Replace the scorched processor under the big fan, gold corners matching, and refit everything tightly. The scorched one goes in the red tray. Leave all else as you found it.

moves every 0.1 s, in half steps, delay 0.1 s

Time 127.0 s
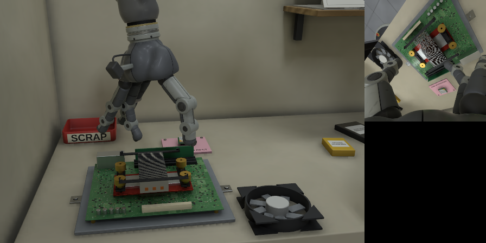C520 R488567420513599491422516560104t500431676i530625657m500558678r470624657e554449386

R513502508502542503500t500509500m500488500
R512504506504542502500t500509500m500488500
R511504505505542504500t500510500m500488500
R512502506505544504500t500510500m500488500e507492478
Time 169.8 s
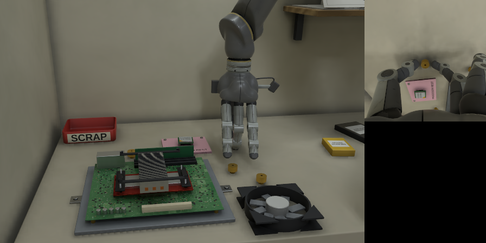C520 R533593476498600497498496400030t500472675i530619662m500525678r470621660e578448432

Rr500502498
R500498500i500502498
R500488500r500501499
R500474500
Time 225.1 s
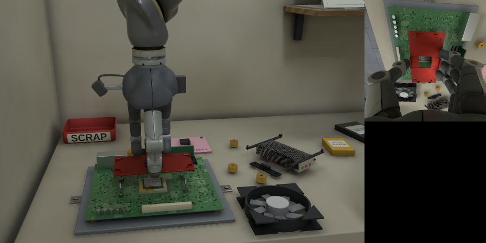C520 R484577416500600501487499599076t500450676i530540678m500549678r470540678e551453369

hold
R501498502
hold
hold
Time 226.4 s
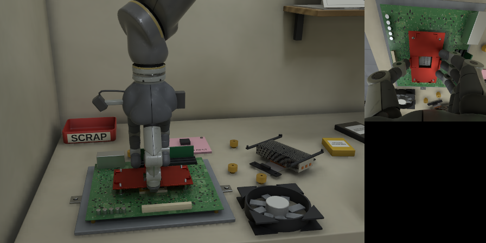C520 R484584417499600501487499599075t500450676i530540678m500549678r470540677e548456370

R500522500
hold
hold
R502520499
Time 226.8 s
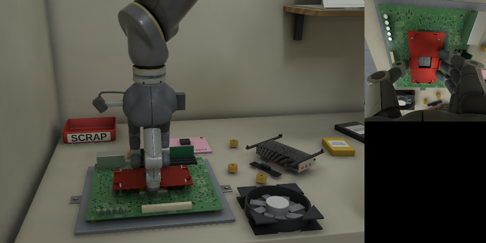C520 R484584417499600502487497599075t500449676i530540677m500548678r470540677e548456369

hold
hold
R502512499
R502504499
R500496500
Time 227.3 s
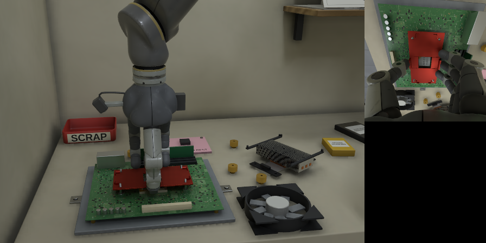C520 R484584417499600503487497599075t500449676i530540677m500548678r470540677e548456369

R500488500
R500480500
R503480500
R500488500
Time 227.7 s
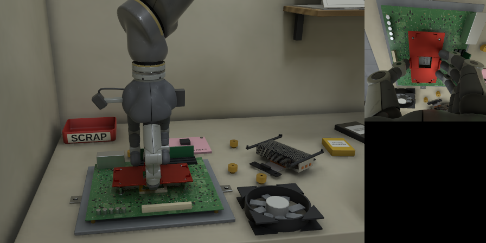C520 R484582417499600501487498599076t500450676i530540677m500548678r470540677e549455370

R500496500
hold
hold
hold
R499506498503500500500
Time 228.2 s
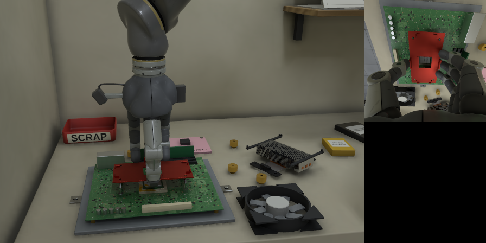C520 R484581417499600501487499599076t500450676i530540677m500549678r470540677e550454370

R499512498504500499500
R499514498
R500514500
R501514502
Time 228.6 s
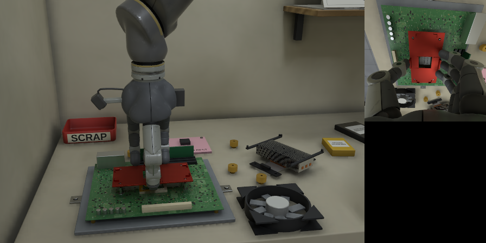C520 R483583417499600503487497599076t500450676i530540677m500549678r470540677e549455369

R500514500
R500514500
R500512500
R502508499
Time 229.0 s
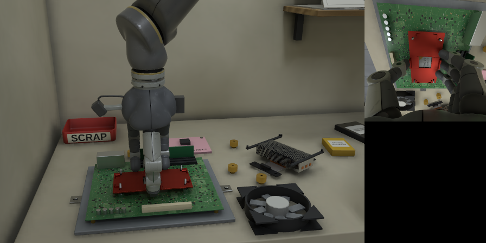C520 R483586417499600503487497599076t500450676i530540677m500549678r470540677e547457369

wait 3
Rt500507500i500497500m500495500r500497500
Rt500502500i500499500m500498500r500499500
Rt500499500i500501500m500501500r500501500
Rt500498500i500502500m500502500r500502500
Rt500496500i500504500m500503500r500504500
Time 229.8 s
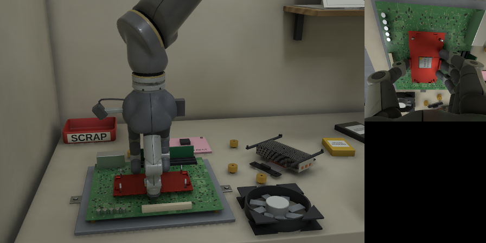C520 R484587417499600503487497599078t500449676i530541678m500550678r470541677e547457369

Rt500495500i500505500m500504500r500505500
Rt500492500i500514500m500508500r500514500
Rt500495500m500505500
Rm500502500
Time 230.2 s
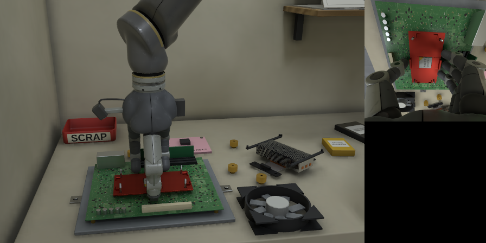C520 R484587417499600503487497599089t500443676i530549678m500556678r470549678e547457369

Ri500504500r500504500
hold
hold
R500484500t500492500i500508500m500507500r500509500
R501466502t500484500i500517500m500516500r500517500
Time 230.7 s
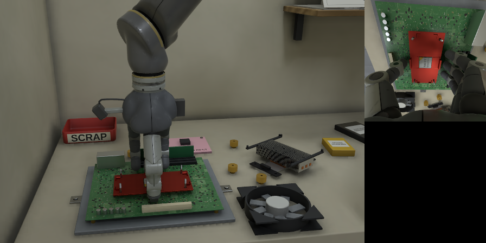C520 R484587417499600503487497599091t500442676i530556678m500556678r470555678e547457369

R504448502t500476500i500520500m500520500r500520500
R512442506500498500500t500482500i500517500m500518500r500517500e527470493
R538456519500492500500t500488500i500511500m500511500r500511500
R569478532499486498500t500494500i500506500
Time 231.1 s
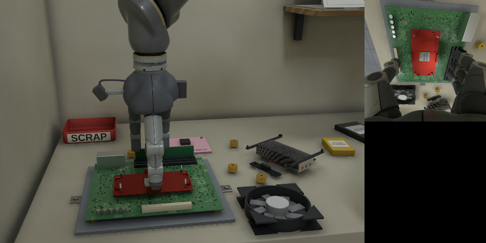C520 R485577418499600503486497599130t500422676i530575678m500575678r470575678e552452368

R590492544499482498500
R597498547499480498500
R598500545499480498500
R600500547499480498500
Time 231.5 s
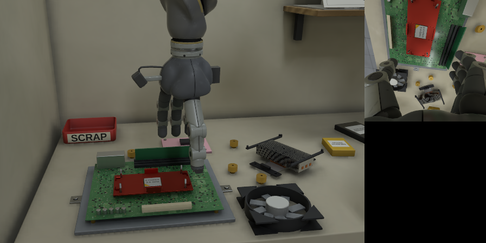C520 R503574426499600503473497596141t500417676i530581678m500581678r470581678e561442374

R602500548499482498500
R601500546499482498500
R600500547499480498500
R598500548498480497500
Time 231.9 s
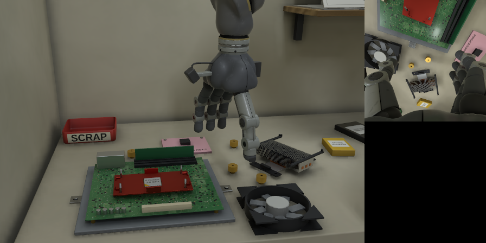C520 R526574437498600502459498591141t500416676i530581678m500581678r470581678e572434384

R600500547498482497500
R598502545500482497500
R587506539500482497500e523492525
R568512533499486498500e509498523
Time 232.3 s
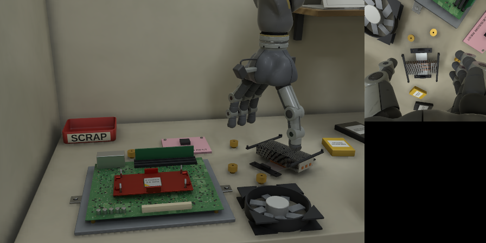C520 R548574447499600500445499584141t500416676i530581678m500581678r470581678e582430392

R538524519
R515530507500498497500
R501520502
hold
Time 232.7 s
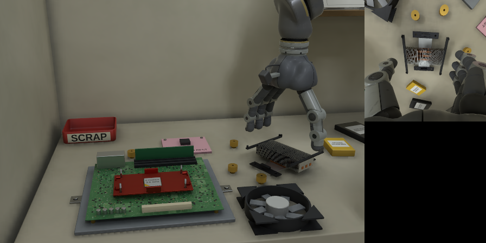C520 R558579452500600500439500579141t500416676i530581678m500581678r470581678e581431397

hold
hold
hold
R500514500
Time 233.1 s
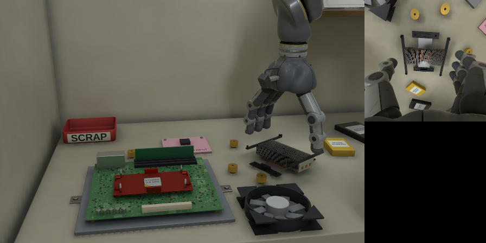C520 R558580452500600500439500579141t500416676i530581678m500581678r470581678e580431397

R500530500
R500538500
R502538499501500502500
R502532499
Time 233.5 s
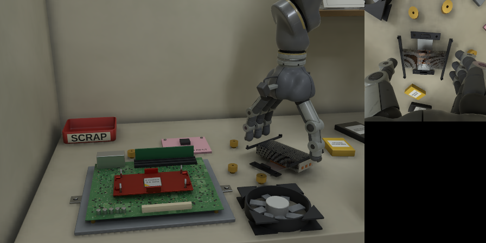C520 R558585452501600500439500579141t500416676i530581678m500581678r470581678e577434400

R500526500
R500514500
R499504498
hold
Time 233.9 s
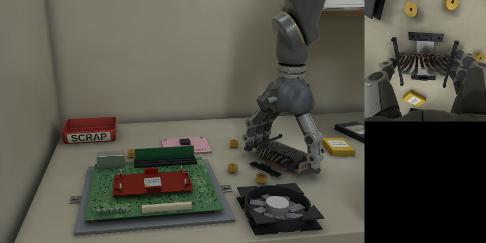C520 R558591452500600500439500580141t500416676i530581678m500581678r470581678e574437404

hold
hold
Rt500509500i500491500m500492500r500491500
Rt500512500i500488500m500489500r500488500
Ri500488500m500489500r500488500
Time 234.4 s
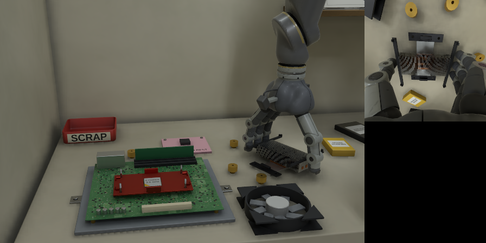C520 R558591452500600500439500580139t500418676i530579678m500579678r470579678e574437404

Rt500507499i500489500m500489500r500489500
Rt500496500i500501500m500502500r500501500
Rt500499501i500501500m500502500r500501500
Rt500503502i500502501m500502501r500501501
Rt500509501i500494500m500494500r500494500
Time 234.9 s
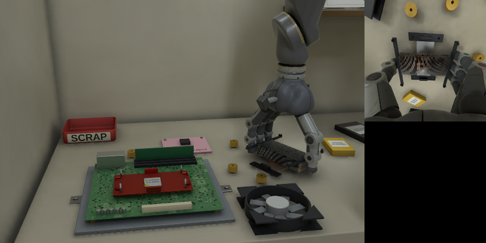C520 R558591452500600500439500580125t500423676i530570678m500571678r470570678e574437404

hold
Ri500494500r500494500
hold
hold
R500488500
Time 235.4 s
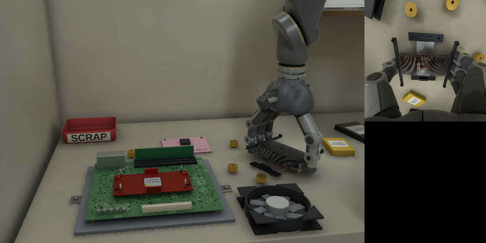C520 R558591452500600501439499580121t500425676i530568678m500569678r470568678e574437404

R500476500
R500454500
R499436498
R492430496500502500500
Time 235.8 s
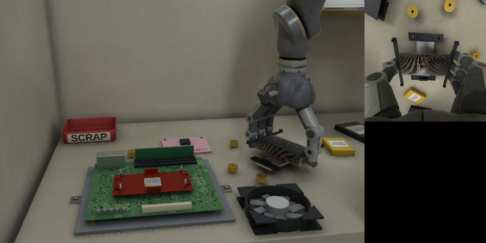C520 R558586452500600500439499580121t500425676i530568678m500569678r470568678e577434401

R479436491499504498500
R451456479499510498500
R425476467500516500500
R408490457500518500500
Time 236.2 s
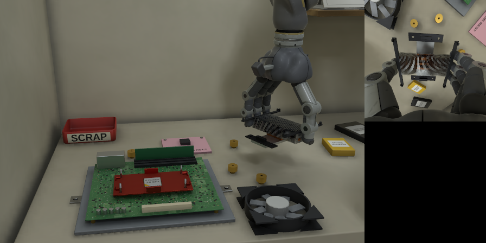C520 R552573449500600500443500582121t500425676i530568678m500569678r470568678e584429393

R400496453500518500500
R399498454500520500500e449524463
R400498453500520500500e449528463
R399498451498518501500e453528465
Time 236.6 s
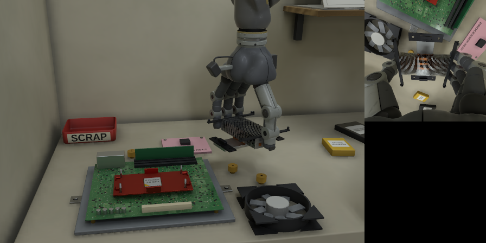C520 R531572439500600501456500590121t500425676i530568678m500569678r470568678e575433385

R400498453500518503500e456530465
R402498455501520502500e457532467
R399498454501520502500e456536470
R399496454500520503500e456540470
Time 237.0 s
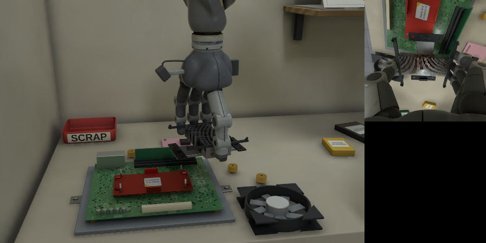C520 R508572429501600501470500595121t500425676i530568678m500569678r470568678e564440377

R404498455500518503500
R423508464500514503500
R445520475501510502500
R473528490501506502500
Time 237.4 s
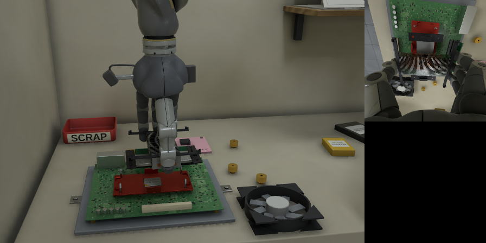C520 R487573419500600500484500599121t500425676i530568678m500569678r470568678e554449370

R493530497
R501518502
hold
hold
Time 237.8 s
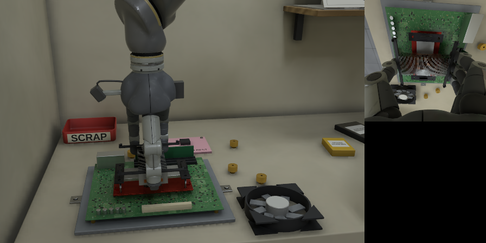C520 R484579417500600501487499599121t500425676i530568678m500569678r470568678e550454369

hold
hold
R502500503498498501500
hold
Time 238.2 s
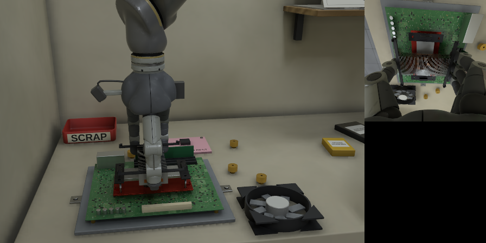C520 R484579417500600501486499599121t500425676i530568678m500569678r470568678e550454369

R502502503
R502504499
R502506499
R500504500
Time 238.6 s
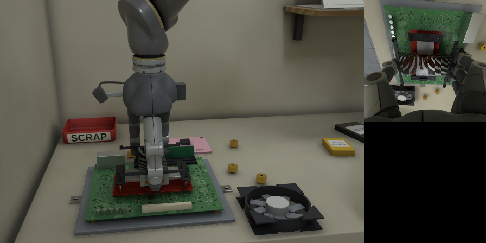C520 R484580418499600500486500599121t500425676i530568678m500569678r470568678e550454370

hold
hold
hold
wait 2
R502500499500500497500
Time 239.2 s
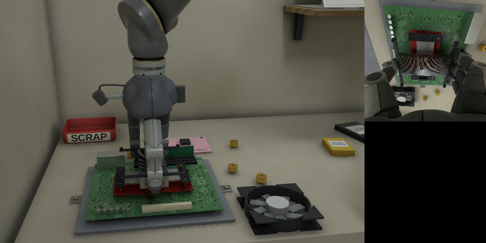C520 R484581418499600500486500599121t500425676i530568678m500569678r470568678e549454370

R502502499500502497500
R500502500
hold
R500498500
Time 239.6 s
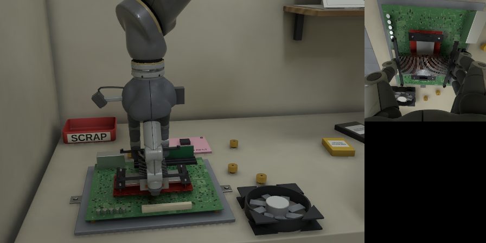C520 R484582418501600500487500599121t500425676i530568678m500569678r470568678e549455370

R498496497
R499496498
hold
R501500502
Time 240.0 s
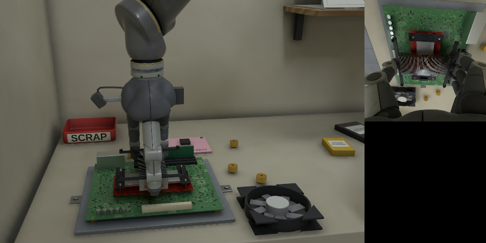C520 R484582417501600500487500599121t500425676i530568678m500569678r470568678e548455370

R501504502
R502504499
R502502499
hold
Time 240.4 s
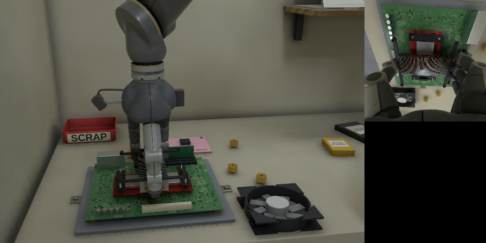C520 R484583417501600500486500599121t500425676i530568678m500569678r470568678e548456370

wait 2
R500500500t500504500i500498500m500498500r500498500
Rt500499500i500500501m500499500r500500501
Rt500498500i500502500m500502500r500502500
Rt500497500i500503500m500503500r500503500
Rt500497500i500504499m500504500r500504499
Rt500494500i500510500m500508500r500510500
Rt500496500i500508500r500508500
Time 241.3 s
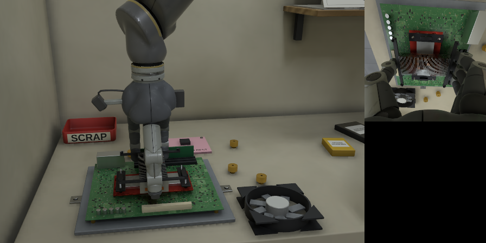C520 R484583417500600501487500599127t500422676i530571678m500572678r470571678e548456370

Rt500499500
hold
hold
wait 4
R501488502
